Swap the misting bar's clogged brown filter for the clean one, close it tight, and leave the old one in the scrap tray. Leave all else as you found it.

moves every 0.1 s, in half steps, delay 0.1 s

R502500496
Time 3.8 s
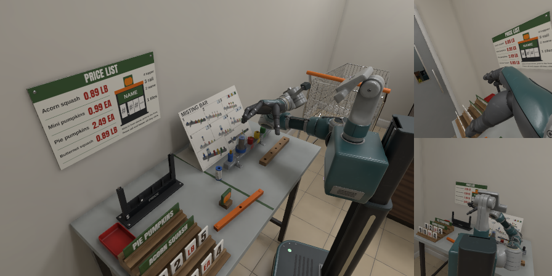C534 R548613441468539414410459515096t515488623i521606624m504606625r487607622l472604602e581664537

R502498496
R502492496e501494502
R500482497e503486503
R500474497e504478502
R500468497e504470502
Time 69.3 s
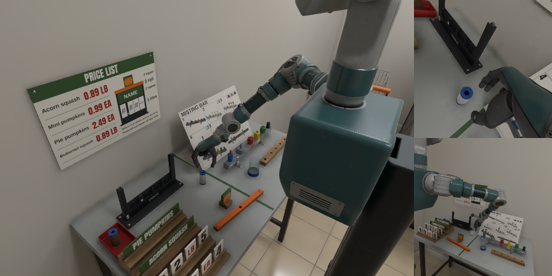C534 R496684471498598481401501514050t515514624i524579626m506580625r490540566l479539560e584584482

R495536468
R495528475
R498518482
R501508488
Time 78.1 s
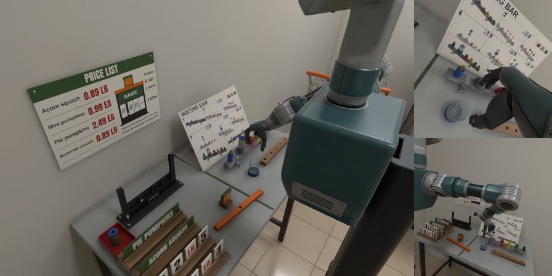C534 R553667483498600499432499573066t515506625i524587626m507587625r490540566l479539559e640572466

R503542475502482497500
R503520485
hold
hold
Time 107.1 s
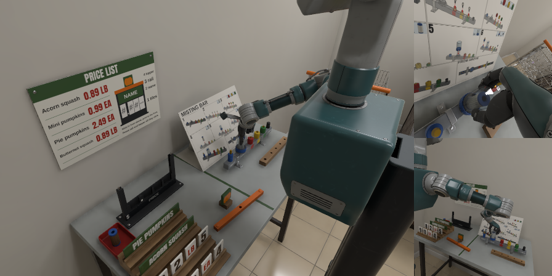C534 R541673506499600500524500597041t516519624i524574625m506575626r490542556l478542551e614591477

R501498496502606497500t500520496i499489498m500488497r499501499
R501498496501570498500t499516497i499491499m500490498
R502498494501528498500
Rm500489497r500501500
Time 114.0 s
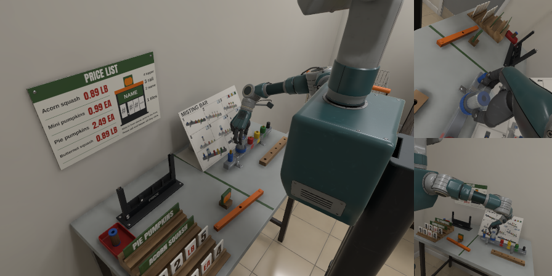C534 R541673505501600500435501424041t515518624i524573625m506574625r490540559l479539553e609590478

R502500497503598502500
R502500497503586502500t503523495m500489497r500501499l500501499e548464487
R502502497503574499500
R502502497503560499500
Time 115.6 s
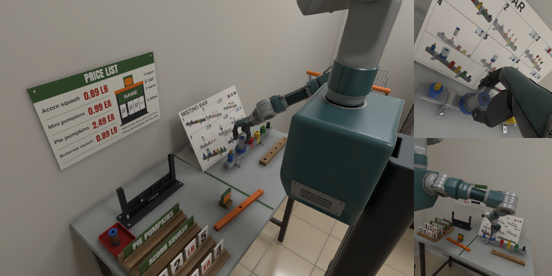C534 R541673506500600500442500581041t515519624i524574626m506575625r490542556l478542551e626582473

R501500496504612498500
R502500497501612498500
R502498497501612498500e416544513
R501498496501612498500
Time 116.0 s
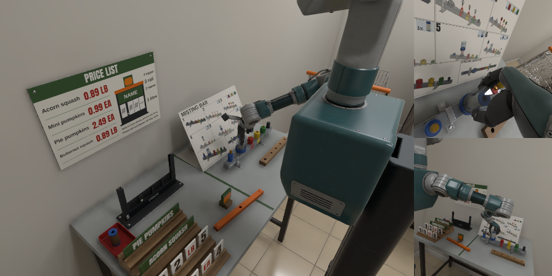C534 R541673506499600500516500599041t515518624i524573626m506575625r490542556l478542551e614592476

R502498494501604498500
R503498492499566497500
R503498492499528497500t508522495m499486496r500501500
hold
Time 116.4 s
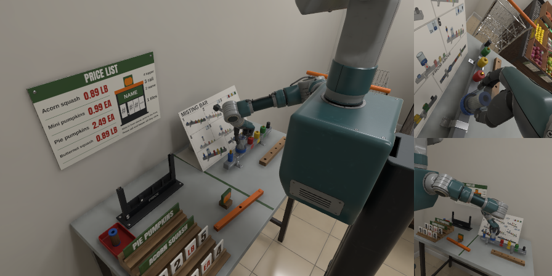C534 R540673506500600501574500567040t509519624i525573625m507576625r490542556l478542551e600599477

Rt512522495i497488497
R504498491498506499500
R505498493500538500500t513522495
R505498493500566500500
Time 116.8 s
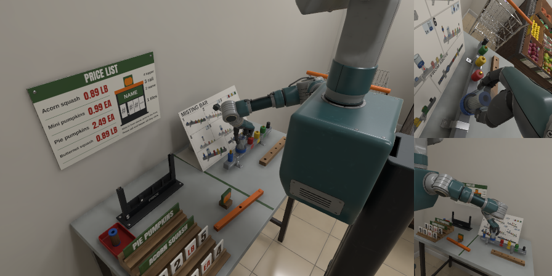C534 R540673506500600501576499565040t509519624i526572625m507576625r490543556l478542551e599600477

R502498494500554500500t515523495i495488497e464512500
R499498494500524500500t517523495i495487497
hold
Rt519523495i496486497
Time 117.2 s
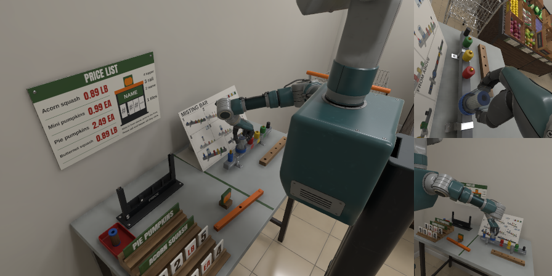C534 R541673505500600501592499538039t507519624i525573625m507574625r490543556l478542551e594602477

R499498497500504500500t514518497i497490498m499491497
Rt505506499i499496499m500497499
R499498497500506500500t500499500i500501500m500501500
Rt500499500i500501500m500501500
Rt501498500i500502500m500502500
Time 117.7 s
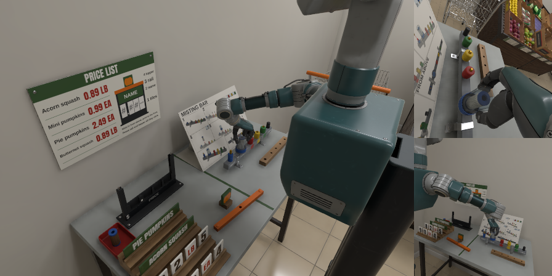C534 R541673506500600501593499537042t506518623i525574625m507575625r490543556l478542551e594602477

Rt501498500i500502500m500502500
R499496497t503494500i500506500m500505500r500499501l500499501
R501486496500498500500t505490501i499511500m500510500r500499502
R501472496500492500500t506486501i499515500m500514500r500498506l501498505
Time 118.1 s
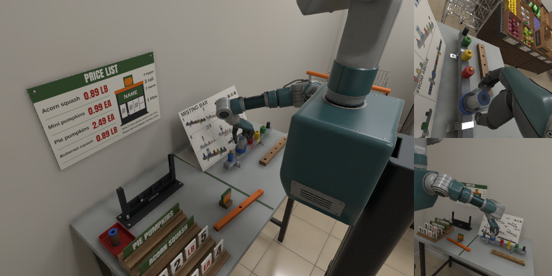C534 R541673505500600500593499537051t508514623i525579626m507580625r490542556l478542551e594602477

R502452497502488501500t505484501i499516500m499517500r500499504l501499503
R508438496505484503500t503484500i499516500m499517500r500498504l501499506
R523436491510478510500t502486499m500515500r500498503
R541444487518472517500i500508498r500499503l501499504
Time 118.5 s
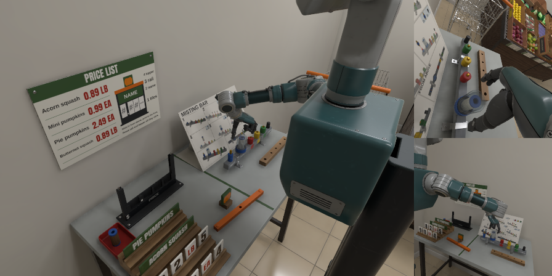C534 R542663505498600503589500546092t514494625i524601626m506600626r490540562l478540556e598598478

R560454480525466524500t501496499l500500502
R569462477531464529500m500501500r500500502l500500501
R573466475532462532500r500501502
R572468477532462531500
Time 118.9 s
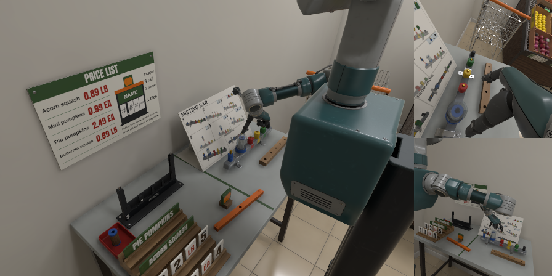C534 R554654503478596520575504566096t515488623i524602626m507607626r490539565l478539559e620587475

R569470477532464531500
R562472480528468529500
R547478481521474522500
R531486487514482515500
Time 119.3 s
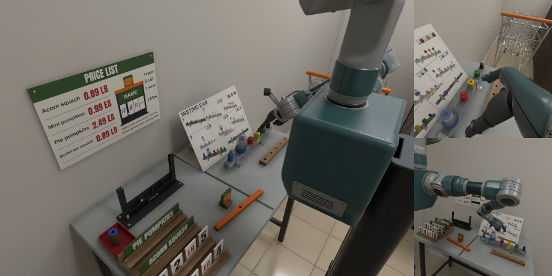C534 R567647499453583531556501583096t515488623i524602626m507607626r490540566l478539559e642566464

R515494493507490507500
hold
hold
hold
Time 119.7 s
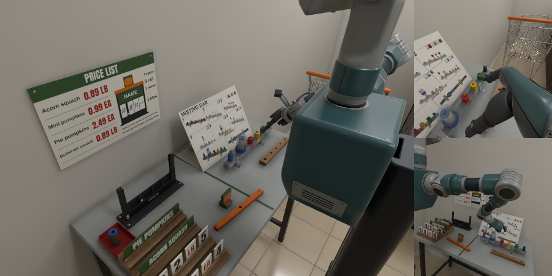C534 R569646498447579531550500587096t515488623i524602626m507607626r490540566l478539559e646559460

hold
hold
hold
hold
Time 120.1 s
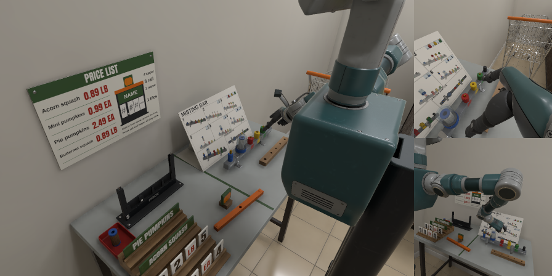C534 R569646498447579531550499586096t515488623i524602626m507607626r490540566l478539559e646559460

hold
hold
R499498497
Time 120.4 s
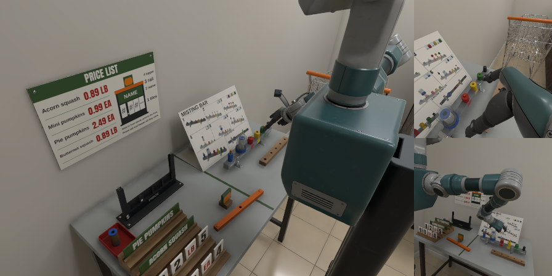C534 R569646498447579531550499586096t515488623i524602626m507607626r490540566l478539559e646559460

done
